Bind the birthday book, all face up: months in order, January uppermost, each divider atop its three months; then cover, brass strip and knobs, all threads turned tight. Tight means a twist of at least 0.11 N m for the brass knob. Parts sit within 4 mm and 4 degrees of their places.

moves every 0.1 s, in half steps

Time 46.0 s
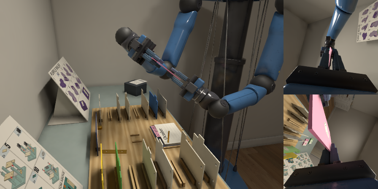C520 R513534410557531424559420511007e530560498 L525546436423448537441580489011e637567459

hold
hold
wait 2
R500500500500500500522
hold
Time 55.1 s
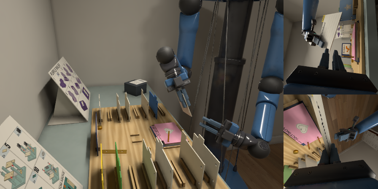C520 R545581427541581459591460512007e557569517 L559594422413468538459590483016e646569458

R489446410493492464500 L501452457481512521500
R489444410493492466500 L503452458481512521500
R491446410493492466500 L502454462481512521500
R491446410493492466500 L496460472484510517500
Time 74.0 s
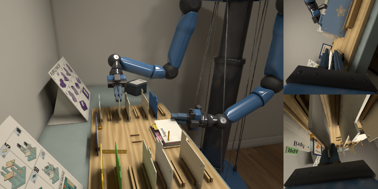C520 R470590467515570430598499520007e539567520 L533608455400496509498599513016e657570472

R494426470493508492500 L503496535
R489420455488514487500 L507492532
R488416444487518483500 L513480523500500502500
R486414440486520481500 L521466509499502506500
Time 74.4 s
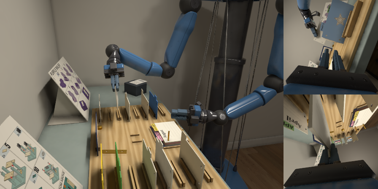C520 R468573456513563423599490509007e534566518 L535605461401495509497599512016e661570472

R490416441486518481500 L518450492494504511500
R492418441487518483500 L507440475490506516500
R507426440490514479500 L497432465489508522500
R529440441493506474500 L494430460489508524500
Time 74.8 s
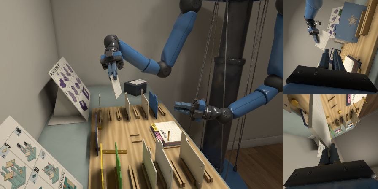C520 R468556443513554417597475499007e528563514 L537592456403483515484598506016e663569474

R553450444496498471500 L492430459489508522500
R569460445499494469500 L494430460487508522500
R579464445501492467500 L494430460487508524500
R582464444501490465500 L494430460489508524500
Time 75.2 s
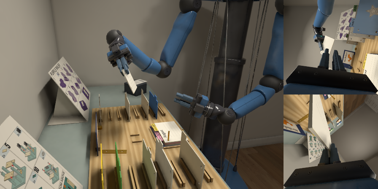C520 R484547431529549418588452503007e527562509 L535576447408468523467594498016e656570472

R580464444501490465500 L494430460489508524500
R579464445501490467500 L494430460487506524500
R579462445501490467500 L496432460487506522500
R579462445501490465500 L496432462489508522500
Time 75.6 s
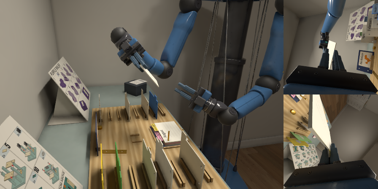C520 R501539418546540421573432508007e528561503 L534561438416456531451587492016e648569466

R574464451501490467500 L493436468489508522500
R562470458500492473500 L487444477492506517500
R541480470500496482500 L479456491496504511500
R519490488500498492500 L472466506
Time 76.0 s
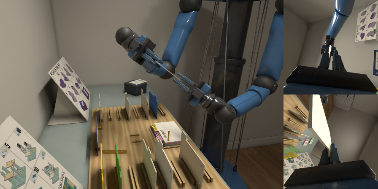C520 R513534410556532424559420511007e530561498 L531550434423448537441580490016e640568460

L470474514
L472480514
L481488510
L493496505
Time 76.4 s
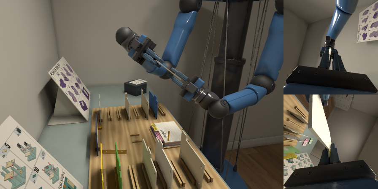C520 R513533410557531424559420511007e530560498 L525546437423448537441580490016e637567459

R500500500
hold
hold
L500498500498500500484
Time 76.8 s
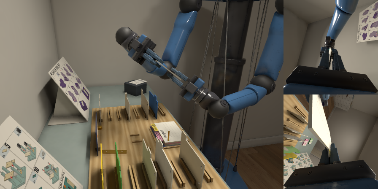C520 R513533410557531424559420511007e530560498 L526546437423448537441580490016e637567459

hold
hold
hold
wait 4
R500500500500500500522
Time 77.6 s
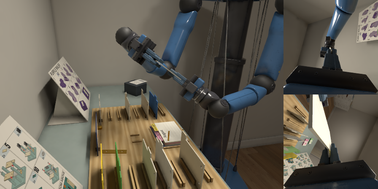C520 R513533410557531424559420511007e530560498 L525546436423449538441580489002e637567459

hold
hold
hold
hold
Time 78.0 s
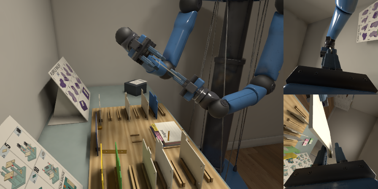C520 R513534410557531424559420511029e530560498 L525546436423449538441580489002e637567459

hold
R491494502 L508506500
R476484507 L523516499
R462484504499500506500 L531528500502498498500
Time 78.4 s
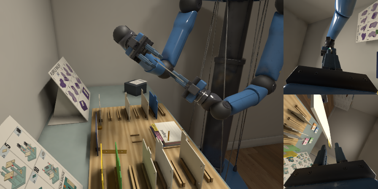C520 R508531411556532424560421511029e526559496 L529550436422449537442581489002e640568460

R452498496499498512500 L532538503506496493500
R449522481502498521500 L525546509507496485500
R450544465502498529500 L513550517511494480500
R452558457501496533500 L504552521513492476500
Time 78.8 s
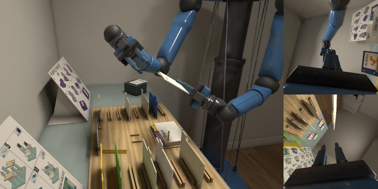C520 R498538405552541425572432512029e522555493 L533559439415456531452588493002e646569465

R452560455501496533500 L501556523514490474500
R452562455501496535500 L501556523514490472500
R450562455501496535500 L501554525514490472500
R450562455501496535500 L501554525514492474500
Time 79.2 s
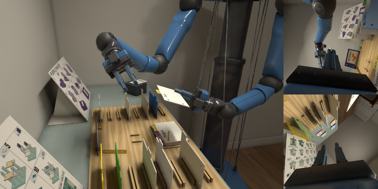C520 R486553394541555427588455516029e518550486 L533573445405474519474597501002e656570472

R450562455501498535500 L503556523514492474500
R449560454501498535500 L504556521514490474500
R449560454500496537500 L503556523514490474500
R450560455500496537500 L504556521513492476500
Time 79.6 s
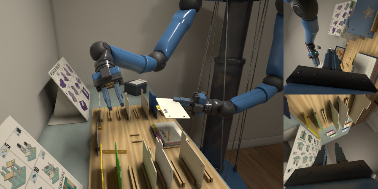C520 R475567384528564429596480519029e515545480 L534586449401491510492599511002e662569474

R449560454501498535500 L503556515510496482500
R452554457501498533500 L502552511504498489500
R459548463502498529500 L499544504
R471532473500500520500 L500530500
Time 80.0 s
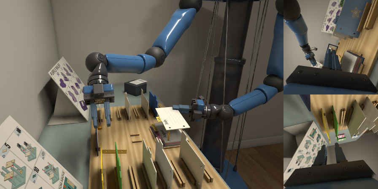C520 R467577377517569430598498521029e513540476 L534595451400496509497599513002e662569474

R488514489
hold
hold
R500498500
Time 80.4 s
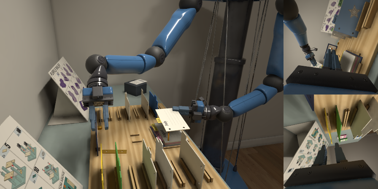C520 R466577376515569429598500521029e513539475 L534596451400496509497599512002e661569474

hold
hold
hold
R500518500 L498500502
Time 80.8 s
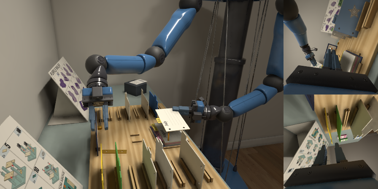C520 R466578376515569429598500521029e513539475 L534596451400496509497599513002e661569474

R500538500 L496500501
R500552500 L496502501
R500558500 L498506502
R500556502 L500510500
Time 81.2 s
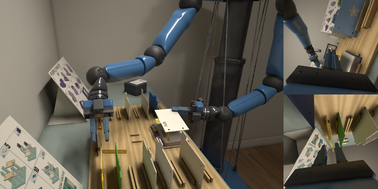C520 R466590376515569429598500521029e512538474 L533597451400496509497599513002e661570473

R500548502 L500510500
R500536500 L500508500
R500526500 L500508500
hold
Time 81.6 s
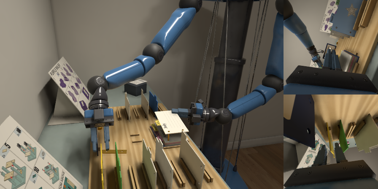C520 R466597376515569429598500521029e511536473 L533599451400496509497599512002e660570473

R502504502
hold
hold
R500498500502500500472 L502502500
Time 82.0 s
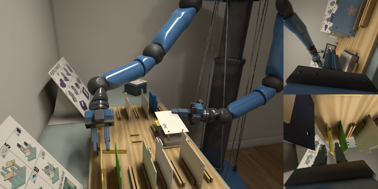C520 R466598376515569430598500521029e511536473 L533599451400496509497599512002e660570473

L502506500
R500498500500500500500 L502510500
L500514502
R500500500 L500524502
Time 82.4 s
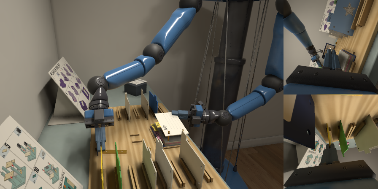C520 R466597376515570430598500521002e511536473 L533602451400496509497599513002e659570473

L500534500
L500530500
L500518500
L500510500
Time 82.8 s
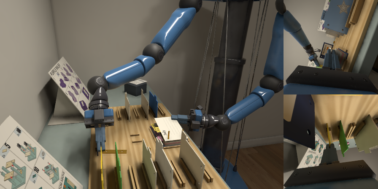C520 R466597376515570430598500521002e511536473 L533607451400496509497599513002e656570471

hold
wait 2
L502500500500500500514
hold
hold
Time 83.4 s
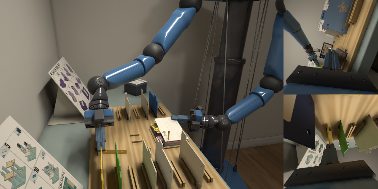C520 R466597376515570430598500521002e511536473 L533608451400496509497599513007e656570471

hold
hold
hold
R500490500 L498500508
R500470500 L498500520
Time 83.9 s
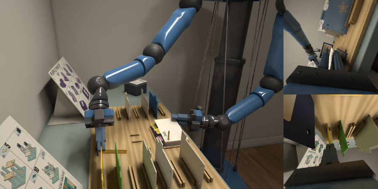C520 R466597376515570430598500521002e511536473 L533608451400496509497599513016e656570471

R499448506497502497500 L499498533
R496430518493504492500 L501498541
R493418533491506484500 L508490541
R489412549489510477500 L516476530500500502500
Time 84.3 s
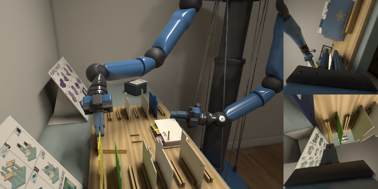C520 R465583380517566427598495518002e513542478 L534607459400496509497599513016e659570472

R494412558487510475500 L521462509496502507500
R505418560489508473500 L519444486493506515500
R527430563494506470500 L514430464489508520500
R551442566497502469500 L506424452486508526500
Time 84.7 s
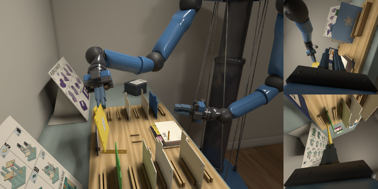C520 R467565393523557421596476511002e514549488 L538595457402487513488599508016e664569474

R568452566499500467500 L501422447485508530500
R575456567501498465500 L501422447485510530500
R579456570501498465500 L503422447484510527500
R579456570501498467500 L503422447484510527500
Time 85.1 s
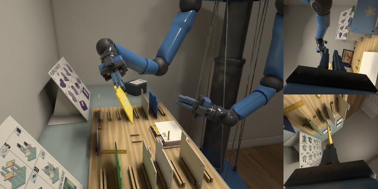C520 R482555408536550421588453511002e521557497 L538578445408469523467595498016e656570472

R579456568501496467500 L501422449486508528500
R579456568501496467500 L503424449486508528500
R579456570501498465500 L500426453486508528500
R579454570501498465500 L494432462489508524500
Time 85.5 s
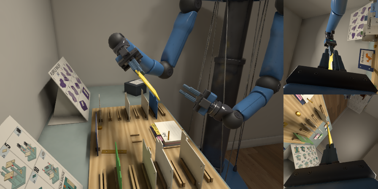C520 R499545424547541422574434511002e530563505 L538562434418453533448585491016e647569464

R572458565500496469500 L484444480492506517500
R562464556500496473500 L472456498496502509500
R543474538500498480500 L463466512
R519488516 L459470520
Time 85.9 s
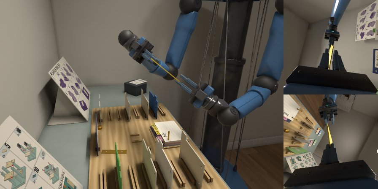C520 R513537435555532423560421511002e537566511 L533551433423448537441580489016e640568460

L461474518
L466478515
L477484511
hold
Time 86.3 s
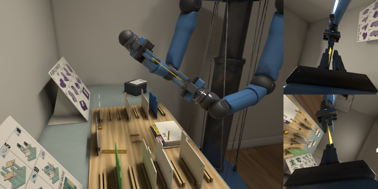C520 R513537436556531423559420511002e537566511 L525546436423448537441580489016e637567459

hold
hold
hold
L500500500500502500484
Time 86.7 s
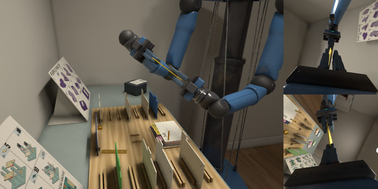C520 R513537436556531423559420511002e537566511 L526546436423448537441580489016e637567459

hold
hold
hold
hold
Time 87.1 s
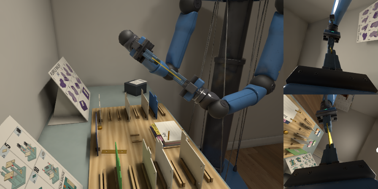C520 R513537436556531423559420511002e537566511 L526546436423448537441580490002e637567459

hold
hold
hold
R502500500500500500526
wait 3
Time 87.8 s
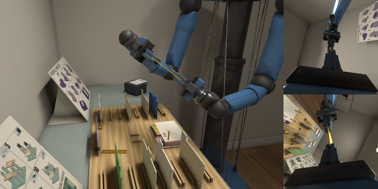C520 R513537436556531423559420511012e537566511 L526546436423448537441580490002e637567459

R500500500
hold
R491494504 L506506499
R474484509 L521514498
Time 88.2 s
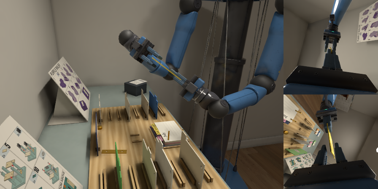C520 R512537436556531423559420511028e537566511 L526547436423448537441580490002e637567459

R459490512499502506500 L531524499500498498500
R450510512499504514500 L532534503501498494500
R448540511500506520500 L525540507506496489500
R449568509500508529500 L514542513510494484500
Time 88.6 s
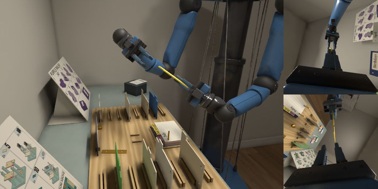C520 R502539438551535421566426510028e532564511 L532554437420451535445583490002e643569463

R460584514501510535500 L504546519511494480500
R476582526503508535500 L502548521511492478500
R499574543505506536500 L502548521513492476500
R521566562507504536500 L501548523513492476500
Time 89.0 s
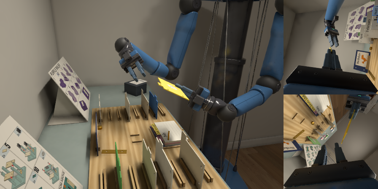C520 R496557444535548420584446505028e541568516 L533565441411463526460592496002e651570468

R536560571509502535500 L501548523511492476500
R540558570511500535500 L502550521513492476500
R537554557514496532500 L502550521513492476500
R527550535518492529500 L502550521511492476500
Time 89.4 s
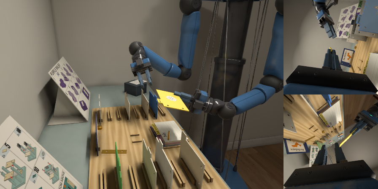C520 R505570459521561424595469502028e561570524 L533576446404477517478597503002e657570472

R518546512521488525500 L502550521511492476500
R512542492524486522500 L502550519513492478500
R508538483527486518500 L501550516510492482500
R506536483527484518500 L501552513507496485500
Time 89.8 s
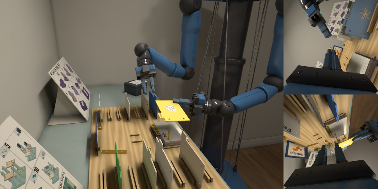C520 R508580459516577438599485507028e563570525 L533587450401492510494599511002e662569474

R505536485526484520500 L500546508504498491500
R507538485526484520500 L500538502
R507534485525486518500 L500526500
R505528487521488515500
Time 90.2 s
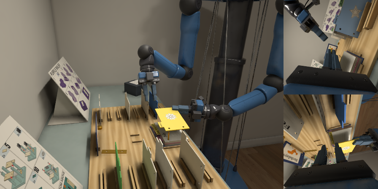C520 R509588455510589457598497517028e561570524 L533595451400496509497599513002e661569474

R502518490514492509500
hold
R502502500
R502500502500500502500
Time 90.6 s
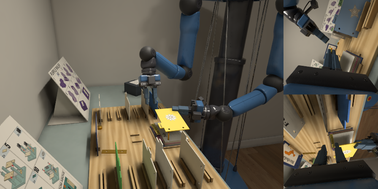C520 R509591454508592463598500521028e560570523 L533596451400496509498599513002e661569474

hold
R500498500500500500500
R499508506504500499500 L500502500
R497526516510500502500 L500506502
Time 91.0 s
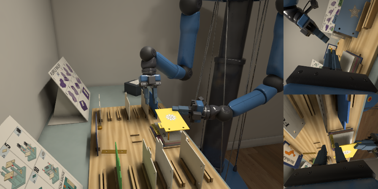C520 R509591455508593464598500521028e560570523 L533596451400496509498599513002e661569474

R495538525514500503500 L500508502
R493542533514500503500 L500510502
R490538535510500502500 L500510502
R493530533 L500508500
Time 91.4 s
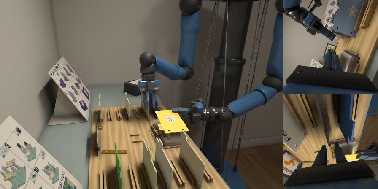C520 R508600461506596472598500521028e562570525 L533598451400496509497599513002e661570473

R493524533
R493522531 L500502500
R494520527
R495516523
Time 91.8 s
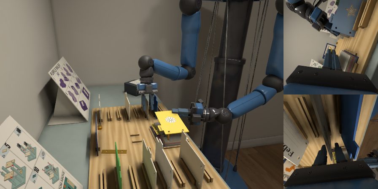C520 R506605468506596473598500521028e566570528 L533599451400496509498599513002e660570473

R496510518
hold
hold
hold
R500500500500500500472 L500502500
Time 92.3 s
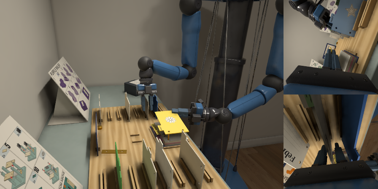C520 R506606470506596473598500521028e567569528 L533599451400496509498599513002e660570473

L502504500
L502508500
L500516500
L500524500
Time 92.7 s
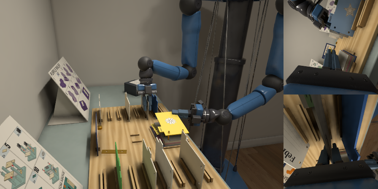C520 R506606470506596473598500521007e567569528 L533601451400496509497599513002e659570473

L500530500
L500526500
L500518500
hold
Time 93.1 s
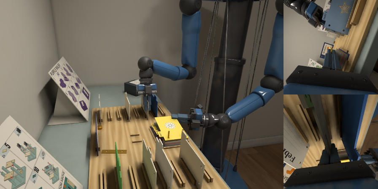C520 R506606470506596473598500521007e567569528 L533606451400496509497599513002e657570472

hold
L500500500
hold
L500500500500500500514
hold
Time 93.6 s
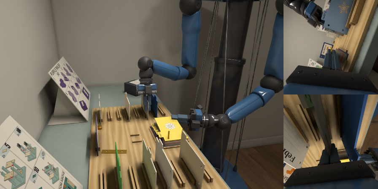C520 R506606470506596473598500521007e567569528 L533607451400496509498599513002e657570472

hold
hold
R500496498 L502500502
R502482490 L501500515
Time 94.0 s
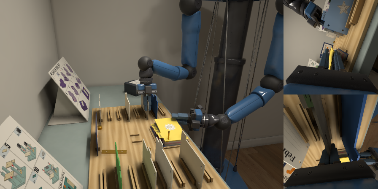C520 R506606470506596473598500521007e567569528 L533607452400496509498599513016e657570472

R504466480 L500498531
R505454466497502497500 L501496541
R505446450491504494500 L507492542
R505442428482504490500 L519482525497502503500
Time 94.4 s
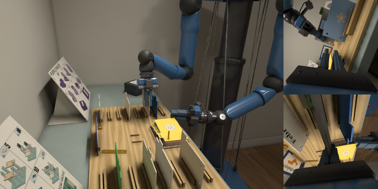C520 R507595461508594468598498519007e562570525 L535605460400496509497599512016e660570472

R505442411474506486500 L530472502494504507500
R508444406473508482500 L535466471489508514500
R514446407474506478500 L535464444481512521500
R525452411482502471500 L533466431479514522500
